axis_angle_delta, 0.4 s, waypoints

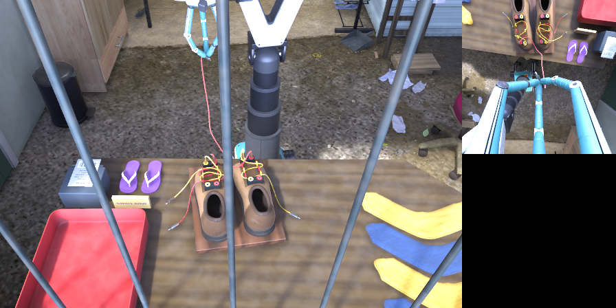R 305 -246 1211, 4 2 -100, -52 -85 -4, 1, tips 0 -5 199, 8 5 199, -6 2 199. Base. Camera 1298 -304 1835, -69 8 -72, 14 99 -2

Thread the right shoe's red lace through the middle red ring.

position: 1.0 3.9 0.2; rotation: -0.12 0.16 0.98 14.5; gripper: 0.0; thumb: 0.0 0.5 -0.2; index: -0.7 -0.4 -0.3; middle: 0.7 -0.4 -0.3
base: 0.0 0.0 0.0
